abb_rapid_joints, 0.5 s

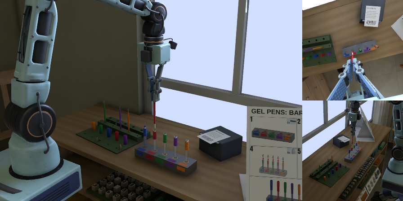R joints 11 9 -9 103 1 68 -16, 435 -137 249, 0 0 -100, -7 -100 0, 4. Torso joints 283. Camera -509 -759 644, 78 52 -34, 56 -83 -1
MoveAbsJ [10.6,8.8,-9.0,103.1,1.5,68.0,-16.1], vmax, fine, tool0;
g_MoveTo 4.2;
Set_torso [282.6];

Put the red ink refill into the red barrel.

MoveAbsJ [10.6,9.3,-9.0,104.5,1.6,66.1,-16.2], vmax, fine, tool0;
g_MoveTo 0.0;
